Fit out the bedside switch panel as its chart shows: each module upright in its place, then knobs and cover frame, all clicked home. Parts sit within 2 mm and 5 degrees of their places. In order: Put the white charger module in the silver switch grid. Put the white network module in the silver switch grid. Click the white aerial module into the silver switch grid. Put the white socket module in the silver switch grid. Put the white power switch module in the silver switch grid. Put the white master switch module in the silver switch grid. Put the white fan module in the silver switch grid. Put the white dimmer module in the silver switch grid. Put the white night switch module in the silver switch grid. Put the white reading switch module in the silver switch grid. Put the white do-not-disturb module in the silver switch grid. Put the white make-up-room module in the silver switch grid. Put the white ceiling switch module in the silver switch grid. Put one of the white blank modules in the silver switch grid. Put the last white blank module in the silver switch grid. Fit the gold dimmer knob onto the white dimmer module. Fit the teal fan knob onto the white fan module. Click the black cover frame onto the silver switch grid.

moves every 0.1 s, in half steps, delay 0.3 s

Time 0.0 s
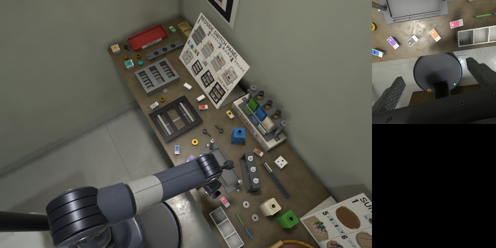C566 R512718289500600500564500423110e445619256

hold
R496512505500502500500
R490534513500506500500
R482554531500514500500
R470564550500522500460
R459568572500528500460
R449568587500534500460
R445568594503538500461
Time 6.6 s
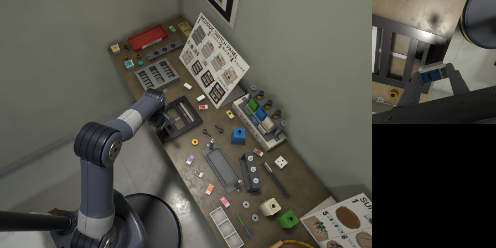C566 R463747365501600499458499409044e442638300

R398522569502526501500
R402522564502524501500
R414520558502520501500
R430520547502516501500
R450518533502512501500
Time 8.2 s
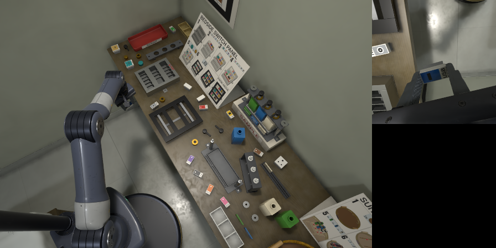C566 R421758395500600500428500430044e421657322

B541529485
B547533483
B551535481
B553536480
B552536480
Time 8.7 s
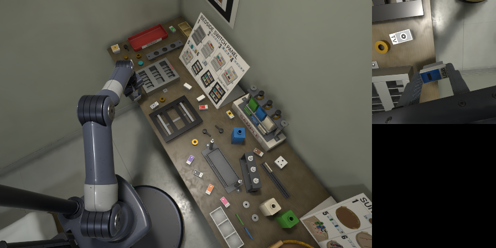C566 R432758411500600500426500433044e429657337

B550535481
B545531483
B539527486
B531522489
B523516492
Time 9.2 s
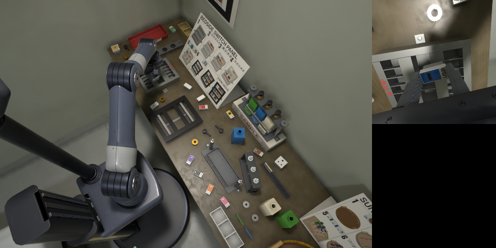C566 R455758442500600500421500438044e446657368

B512508495
hold
hold
hold
hold
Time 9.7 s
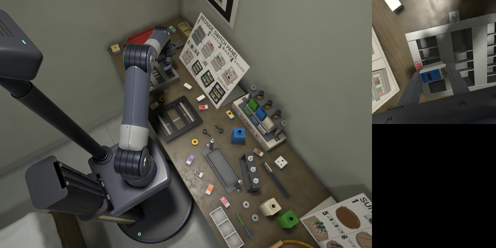C566 R468758457500600500419500441044e456656384

hold
hold
R503498500500510500500
R505498504500518500500
R503498502500514500500
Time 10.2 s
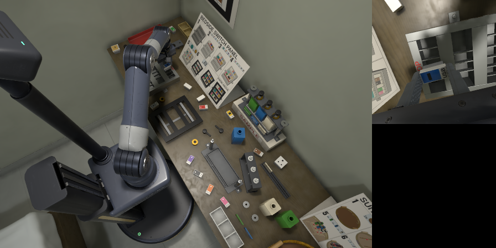C566 R468758457500600500419500441044e456657384

hold
R500498497
hold
R500500497
R501512496500498500500
R502526497
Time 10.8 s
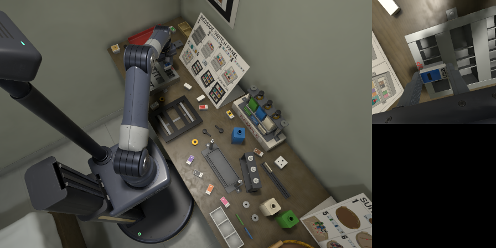C566 R468758458500600500414500449044e456658384

R502536497
R501538498
R500538497
R500534497
R500518497
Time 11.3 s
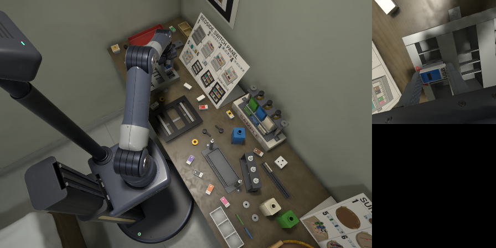C566 R469765458500600500414500448044e457661386

R500504497
R500502497
hold
hold
R500502497500498500510
R500502497500498500509
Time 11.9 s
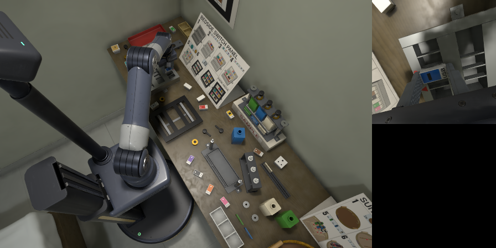C566 R469768458500600500414500448044e457662387

hold
hold
R503490492
R508480483500494500500
R520470467500486500500
R536466449502476501500
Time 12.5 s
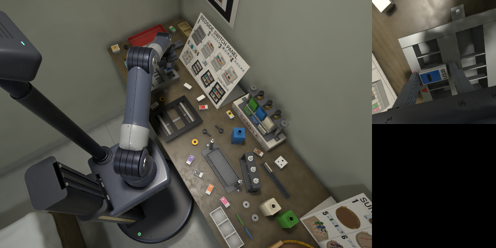C566 R469768457500600500415500447053e457663387

R552466431502468501504
R563466417500460500500
R572464411498454499500
R577464411498452499500
R579466415500454500500
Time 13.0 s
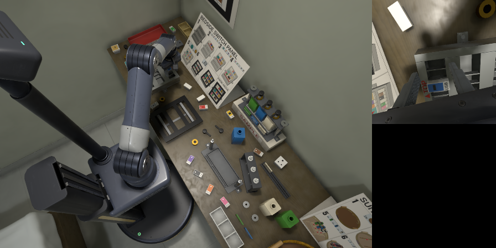C566 R476761447499600501425500434055e461652380

R581470419500456500500
R585472421500454500500
R588476423498454499500
R591480426498454499500
R592488431500454500500
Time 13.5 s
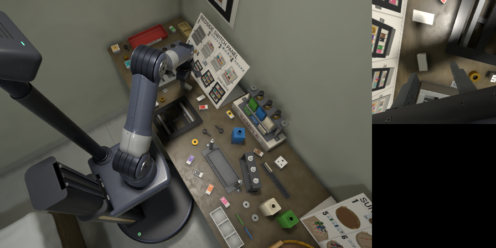C566 R497752424500600501459500409057e470639364

R598496433500452500500
R597504438498454499500
R602518441500454497500
R604532445501454498500
R596544452500458500500
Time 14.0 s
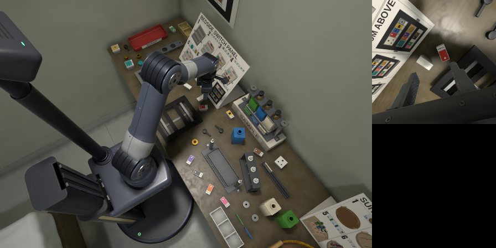C566 R522748405499600501502501400057e481636353

R583556460498464499500
R562556471500472497500
R538544483500482497500
R518526493501490498500
R506514495
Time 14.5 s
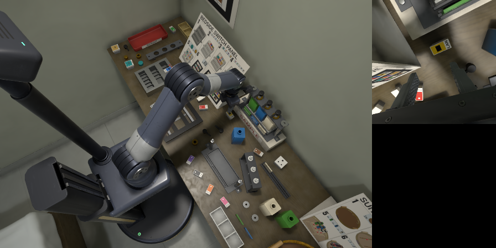C566 R548758391499600500541500409057e497645350

R502506497
hold
hold
hold
hold
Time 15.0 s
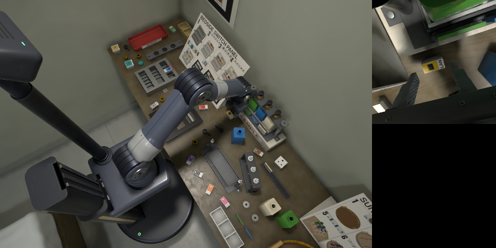C566 R554766388500600500549500413057e503650351

R498512499500498500500
R498526499
R496534499500498500500
R496534499500498500500
R498526499
R501512498501498498460
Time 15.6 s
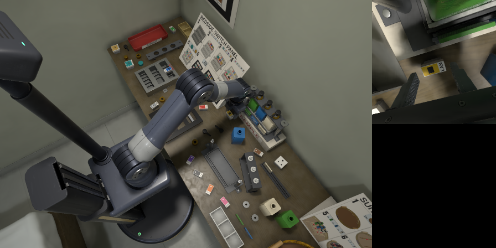C566 R553771389500600500550500414057e504653352

R500506497501500498460
R497502498500500500460
R498500499500500500460
R498500499500500500490
R498500499500500500490
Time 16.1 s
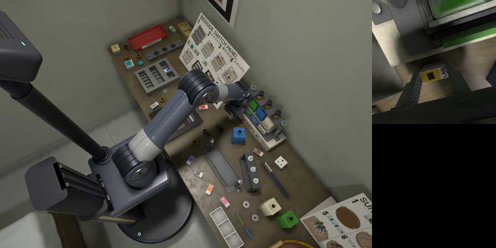C566 R553775389500600500551500414045e505655353

R498500499500500500490
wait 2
R498476499
R498450499
R489416504500506500500
R478398513500512500500
R458402529500522500500
R439420544500532500500
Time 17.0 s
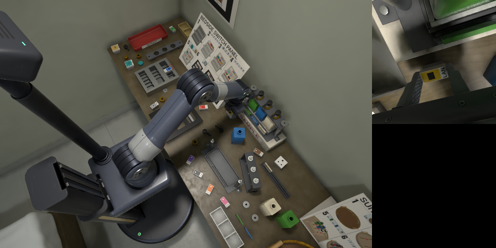C566 R553770389500600500551500414044e504652352

R423446559499542502500
R409464567500548503500
R403480572502552501500
R403492572500552500500
R402502574500554500500
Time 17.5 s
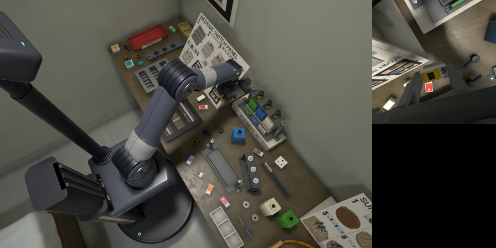C566 R540748399500600500528500404044e490640351

R403508572502554501500
R404512571502552501500
R404518571502552501500
R405522569502552501500
R404522571502552501500
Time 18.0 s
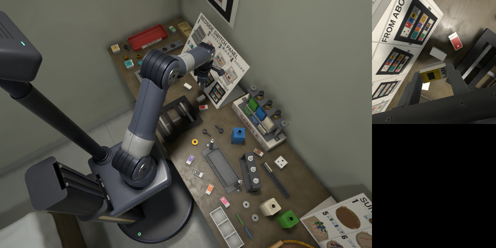C566 R514746419500600500479500402044e477639360

R404522571500552500500
R404524571500554500500
R416522562502548501500
R434520551502536501500
R455516534502524501500
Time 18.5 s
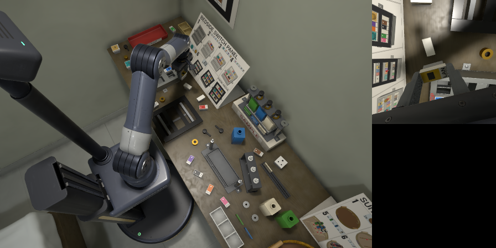C566 R488752440500600500436500424044e466646373

R475510516500514500500
R488504506501508498500
R493502502
R497500500502502501500
hold
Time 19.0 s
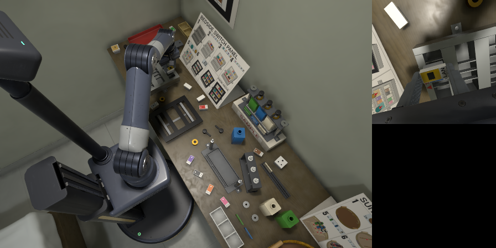C566 R472757452500600500415500447044e459653381

hold
hold
R501510498
R501524498
R501536498
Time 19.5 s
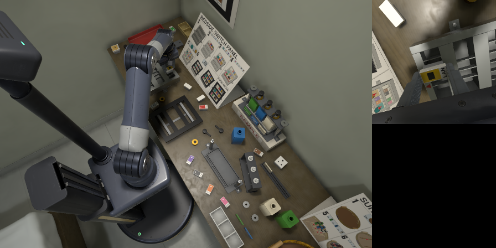C566 R471758453500600500414500448044e458654381

R500540497
R500538497
R500534497
R500518497
R501502496
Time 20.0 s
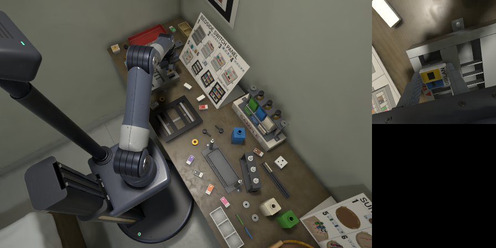C566 R471766453500600500414500448044e459657384

hold
hold
R501502496500498500510
R500502497500498500509
R500500497500500500500
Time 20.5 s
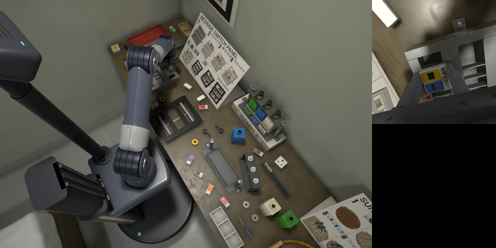C566 R471767453500600501414500448044e459659385

hold
R498494496
R496478489
R491460478500498500500
R486458459500496500500
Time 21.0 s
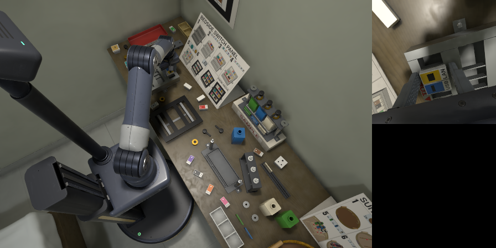C566 R471768452500600500415500448053e459659385

R477468440500496500504
R471480423500494500500
R464490408500492500500
R462502404500492500500
R462508404500492500500
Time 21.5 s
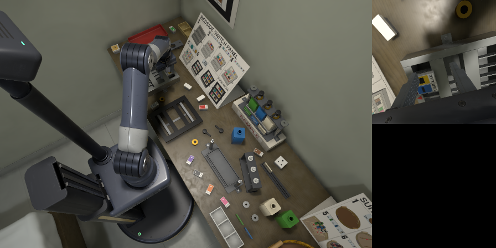C566 R466759440500600500417500445057e456646375

R464512405497492500500
R464514405497492500500
R468516416500494500500
R475516434500496500500
R482516454
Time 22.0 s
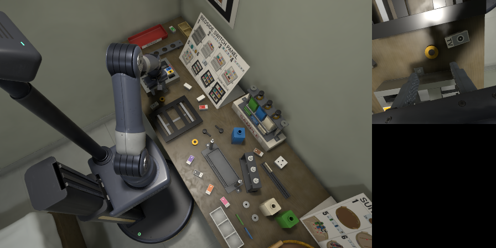C566 R457761417500600500421500439057e451636366

R491510476500498500500
R495506486
R499502492
hold
hold
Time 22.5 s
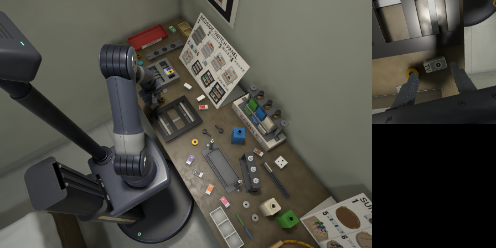C566 R452765404501600500423501437057e448633362

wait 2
R500514500
R499528502500498500500
R498534503
R497534500
R498526499
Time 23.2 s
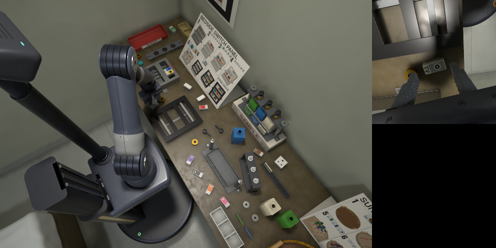C566 R451767403500600500423500437057e448633363

R501516498500500500460
R501506498500500500460
R500502500502500501460
R500500500502500501460
R501500498500500500490
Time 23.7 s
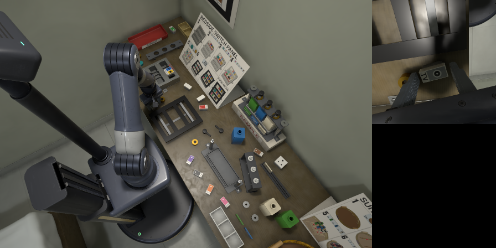C566 R451775404500600500423500436052e448638369

R501500498500500500490
R500500497500500500490
hold
hold
hold
R501476498
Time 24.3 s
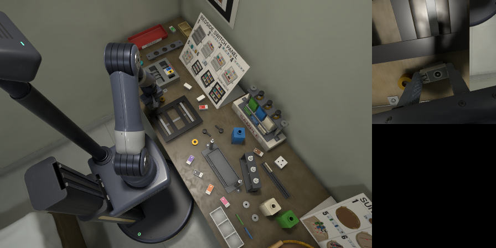C566 R451775404500600500423500436044e449639369

R501454498500498500500
R502442501500492500500
R504440508500482500500
R510446517500466500500
R515458524500452500500
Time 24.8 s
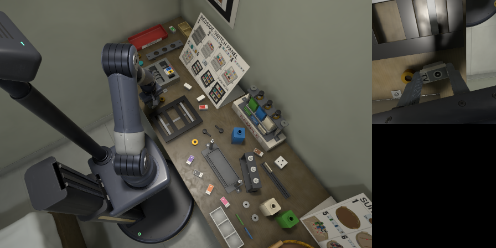C566 R451769404500600500424500435044e448636365

R519468532500436500500
R520476537500426500500
R523484540500420500500
R521488538500420500500
R521492538500420500500
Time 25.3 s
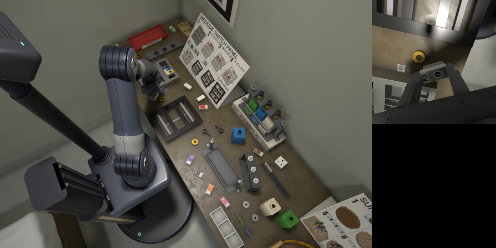C566 R455757411500600500459500409044e449631359

R523494540501420498500
R523498540501418498500
R521500538500418500500
R521502538500420500500
R521502538500420500500
